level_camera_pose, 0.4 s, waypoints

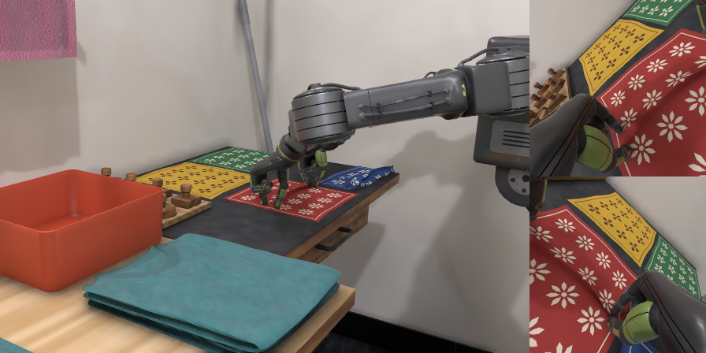R 135 427 1465, 0 100 -2, -91 1 40, 0, tips 15 36 124, 17 51 123, 7 45 63, -10 43 56, -22 42 51. L 25 426 1291, 0 100 1, 79 1 -61, 9, tips 15 -29 124, 15 -64 125, 7 -44 74, -10 -40 66, -22 -39 59. Base. Camera 1201, 1 27 96, 100 -2 0
R534607616500600498409501540000t500500500i500500500m500500500r500500500l500500500 L506606573500600501579501439009t500500500i500500500m500500500r500500500l500500500 B500500500

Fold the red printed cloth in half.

R534608617500600498409501541000t501509497i501498499l501499500 L506608572501600500579499439000t501492498i502511497m500500495r500500495l501499496
